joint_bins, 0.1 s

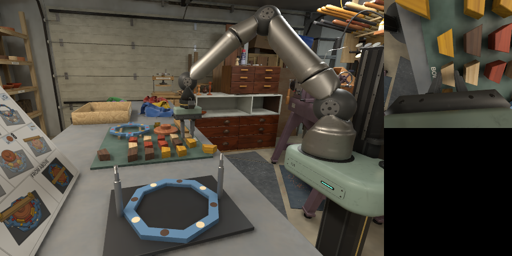R joints 59 37 33 104 -26 47 -105, 460 -289 33, 0 0 -100, 100 3 0, 29. Torso joints 521. Base. Camera 646 517 293, -24 -93 -27, -97 24 1

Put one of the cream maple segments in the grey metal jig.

129 125 130 127 130 132 127 42 128 128 128 128
